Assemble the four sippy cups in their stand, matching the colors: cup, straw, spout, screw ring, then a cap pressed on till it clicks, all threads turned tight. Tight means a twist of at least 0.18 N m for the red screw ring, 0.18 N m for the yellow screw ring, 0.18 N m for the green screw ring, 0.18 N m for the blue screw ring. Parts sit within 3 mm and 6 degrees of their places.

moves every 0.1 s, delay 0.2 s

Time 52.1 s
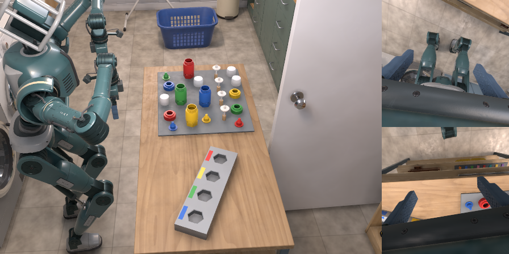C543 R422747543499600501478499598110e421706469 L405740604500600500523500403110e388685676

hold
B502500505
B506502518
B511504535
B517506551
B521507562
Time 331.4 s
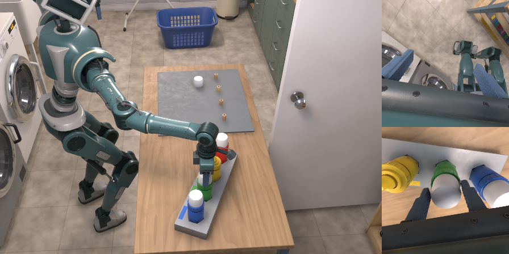C543 R512770473500600501499501400060e442721501 L371740726500600500556500417110e304718733

R500491500
R500482501500500500512
R500474506
R501472514e501502500
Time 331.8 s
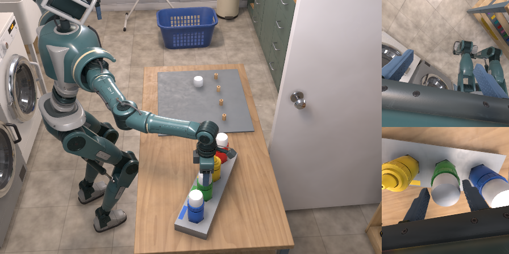C543 R512768473501600501499501400061e442721501 L371740726500600500556500417110e304718733

R500480527e495503496
R500491540e489502494
R498498549500500500500e487500493
R499500554e491501495
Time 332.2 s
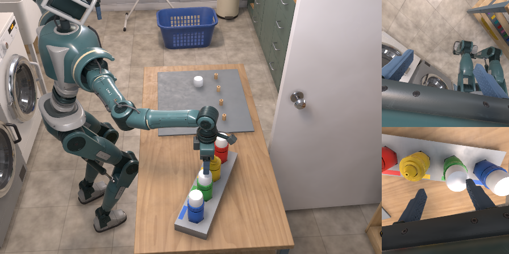C543 R512758481501600501500501400073e442721501 L371740726500600500556500417110e304718733

R498501556500500500500e496501498
R499501557e501501500
R499502557
R499502557
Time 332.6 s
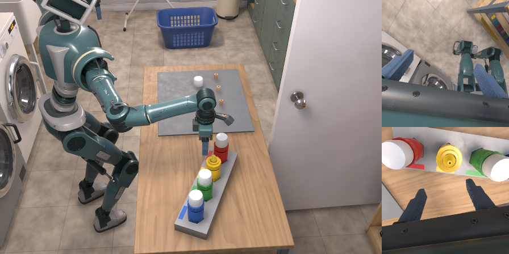C543 R511758504501600500500500400073e438721499 L371740726500600500556500417110e304718733

R499502557
R499502556
R499505556
R499508555
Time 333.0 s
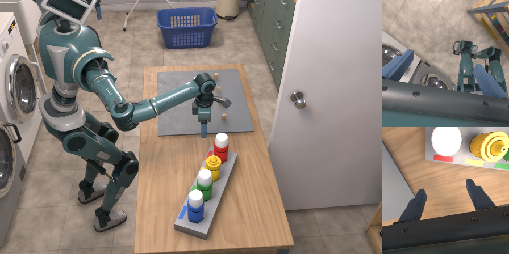C543 R511758528500600501500501400073e441721501 L370740726500600500556500417110e304718733

R499511555501500499500
R499512555
R498513554
R499513554
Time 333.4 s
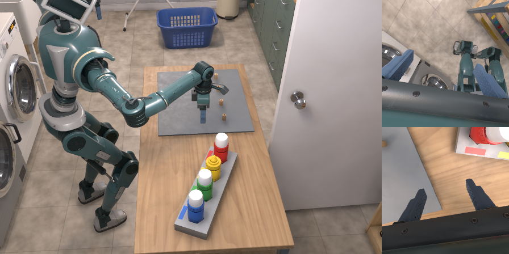C543 R510762551500600501500501400073e449722506 L371740726500600500556500417110e304718733

R499514554
R499513555e527503528
R498513554e526503531
R499513554e526503535
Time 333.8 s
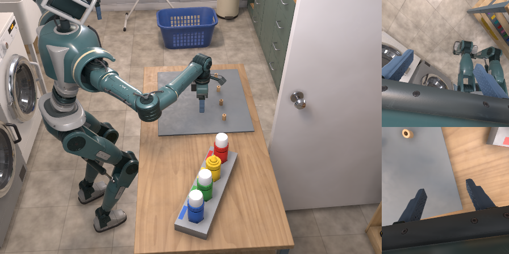C543 R509767574500600501500501400073e460723515 L371740726500600500556500417110e304718733

R499513554e524504537
R499513554
R498513554
R498514554
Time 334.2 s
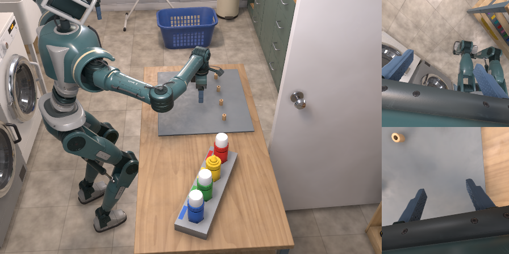C543 R509773597500600500499500400073e471725530 L371740726500600500556500417110e304718733

R499513555
R499513555
R499513554
R498513554
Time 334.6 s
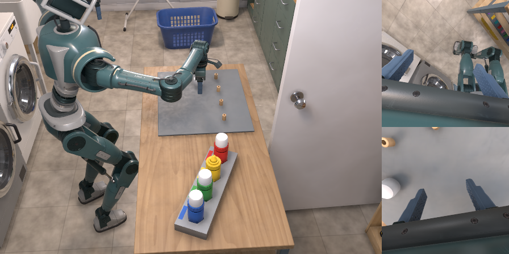C543 R508778621499600500499500400073e479728548 L371740726500600500556500417110e304718733

R498513554
R499513552
R499512546500500499500
R499510538
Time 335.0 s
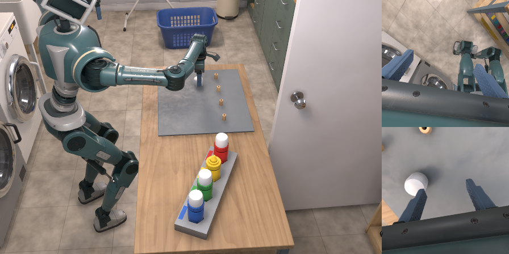C543 R508784643499600500499500400073e481731570 L370740726500600500556500417110e304718733

R499507526
R500505516
R500502507
hold
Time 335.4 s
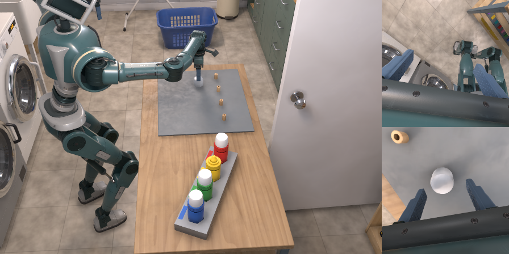C543 R507788658500600500499500400073e479732587 L370740726500600500556500417110e304718733

R500500500
hold
R500501500
R500507500
R500514500
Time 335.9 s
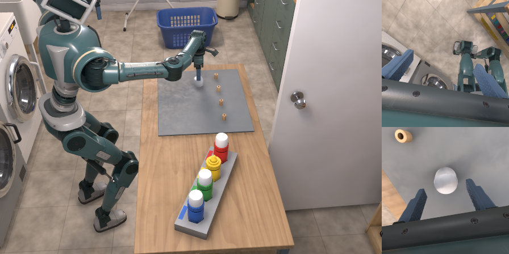C543 R508788659500600500499500400073e479732589 L371740726500600500556500417110e304718733

R500520499
R500523499500499500483
R500519500
R500513500500500500477
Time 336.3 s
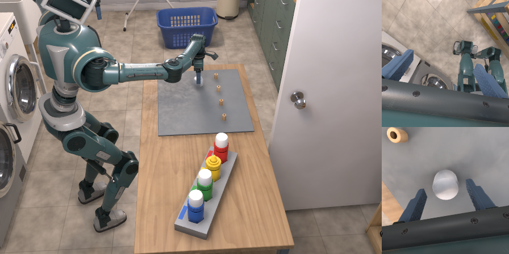C543 R508794659500600500499500400072e478735589 L370740726500600500556500417110e304718733

hold
R500501500
R500500500500500500495
hold
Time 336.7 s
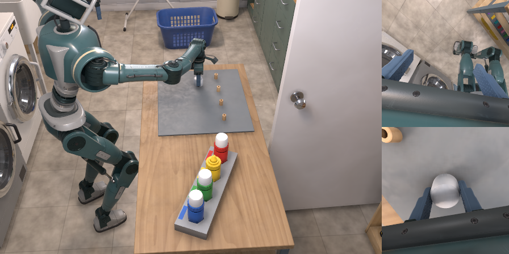C543 R508799659500600500500500400047e478737590 L370740726500600500556500417110e304718733

hold
R501491497
R501482492
R502476479
R503476465
R505478453
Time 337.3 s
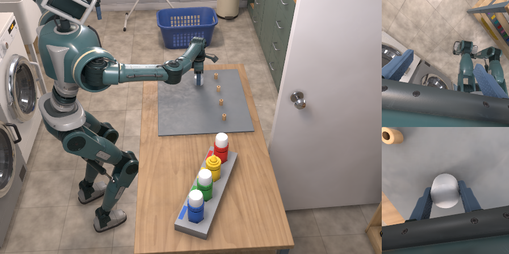C543 R508795657500600500500500400046e478736588 L371740726500600500556500417110e304718733

R505480448
R505482446
R505482446
R505482445
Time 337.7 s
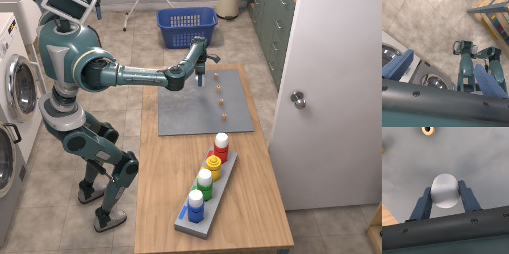C543 R509786639501600500500500400046e481732569 L371740726500600500556500417110e304718733

R505482445e491487453
R505482445
R505482445
R505482445
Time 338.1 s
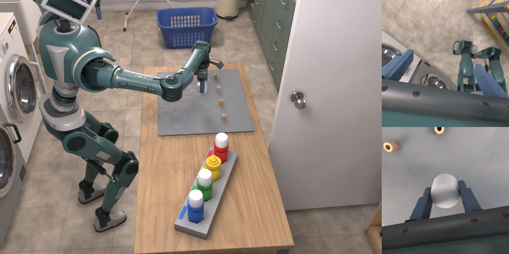C543 R511778616501600500500500400046e479728548 L371740726500600500556500417110e304718733

R505483446
R505483446
R505482446499500501500
R505482445
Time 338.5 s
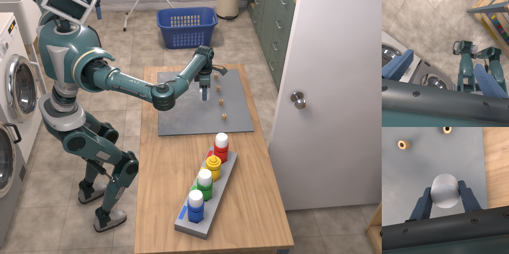C543 R513771593500600501500501400046e471724530 L370740726500600500556500417110e304718733

R506482445
R505482445
R505482445
R505482445
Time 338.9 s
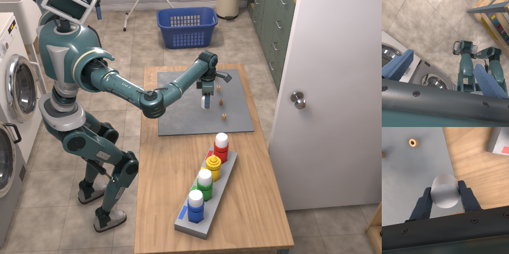C543 R515763570500600500500500400046e463723518 L371740726500600500556500417110e304718733

R505484445
R505488444
R505492444499501501500
R505496443
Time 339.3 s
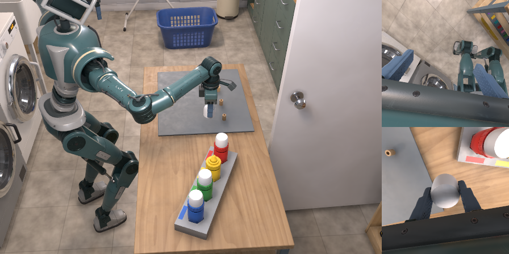C543 R517756546500600501500501400046e454722510 L370740726500600500556500417110e304718733

R505499443
R505500443
R505500444
R504504451
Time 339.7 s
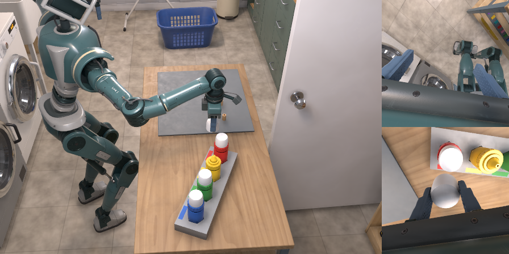C543 R520754522499600500499500400046e450721506 L371740726500600500556500417110e304718733

R503509460
R503511474
R502510486
R501506495
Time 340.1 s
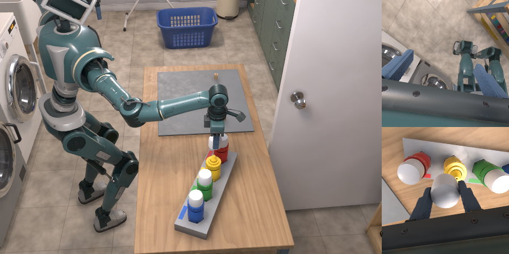C543 R521756501500600500499500400046e449721505 L370740726500600500556500417110e304718733

R500503498500500500500
hold
hold
R497504499501500500500
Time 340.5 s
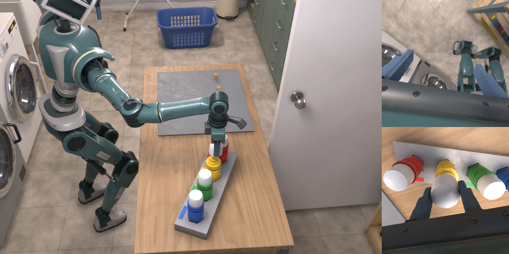C543 R522759497500600500499500400046e449721505 L370740726500600500556500417110e304718733

R494509497502500499500
R495512497502500499500
R498514499
R500516500
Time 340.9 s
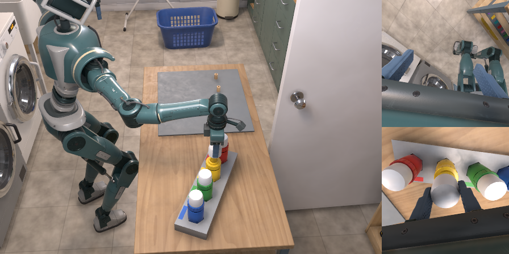C543 R521761497501600501499501400046e447721504 L371740726500600500556500417110e304718733

R500516500500500500490
R499512500
R500508501
R500505500
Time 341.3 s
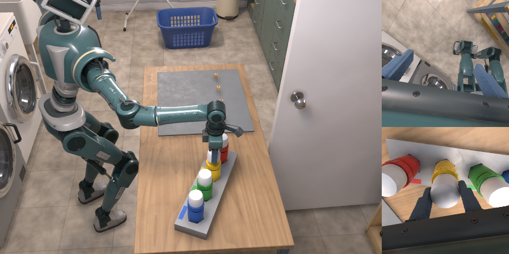C543 R520767496501600502499502400047e445721503 L371740726500600500556500417110e304718733

hold
hold
hold
hold
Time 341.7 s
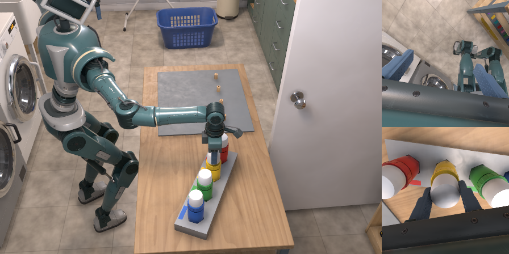C543 R520768497502600502499502400047e444721503 L370740726500600500556500417110e304718733

R500501500
R500498500
R501497500
R501497501
R501500501
hold
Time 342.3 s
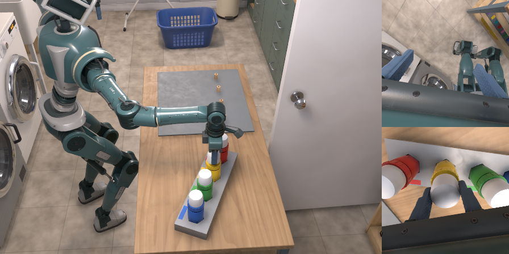C543 R520768496501600502499502400047e445721503 L371740726500600500556500417110e304718733

R500504500
R500504500
R500503500
R500503500
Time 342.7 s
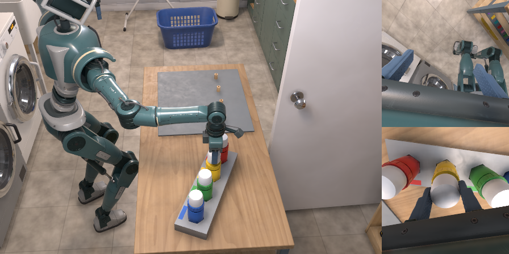C543 R520768497501600502499502400047e445721503 L371740726500600500556500417110e304718733

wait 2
R500500500
R500497500
R500497499
hold
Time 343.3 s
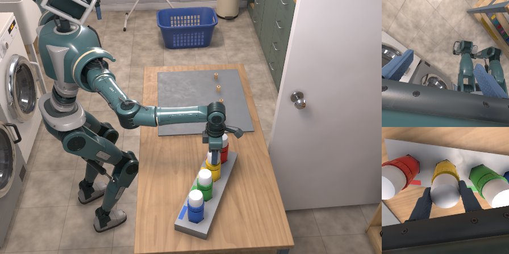C543 R520768497501600502499502400047e445721503 L370740726500600500556500417110e304718733

R500501500
R500502500
R500503500
R500504500
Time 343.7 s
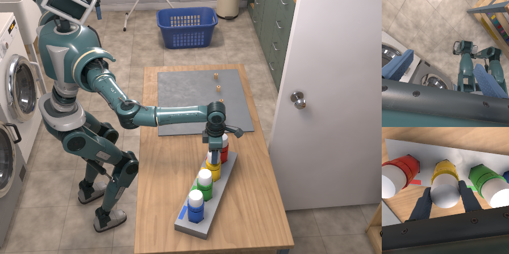C543 R520768497501600502499502400047e445721503 L370740726500600500556500417110e304718733

hold
hold
hold
hold
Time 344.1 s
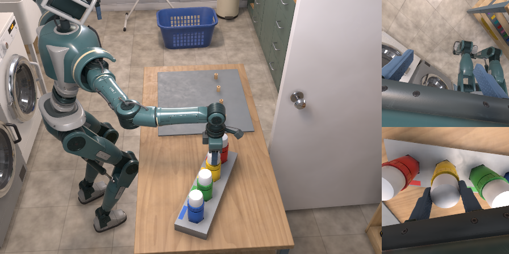C543 R520769497501600502499502400047e445721503 L371740726500600500556500417110e304718733

R499503500
R499505500
R500508500
R500510500
R500514499
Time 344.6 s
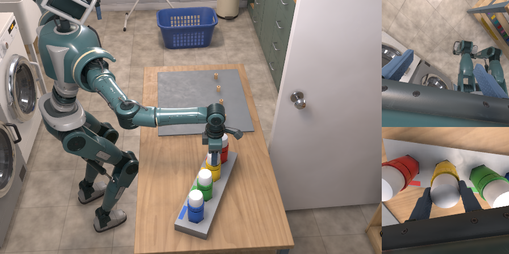C543 R520770497502600502499502400047e445721503 L370740726500600500556500417110e304718733

R500517499
hold
hold
hold
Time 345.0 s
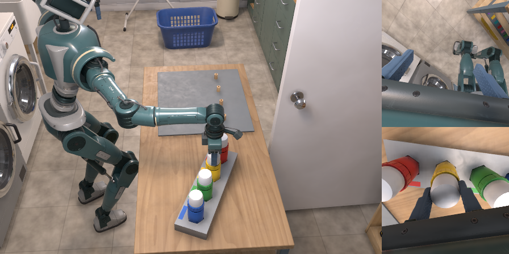C543 R520770497503600502499502400047e445721503 L370740727500600500556500417110e304718733

R500507499
R500498499
R500496499
hold
hold
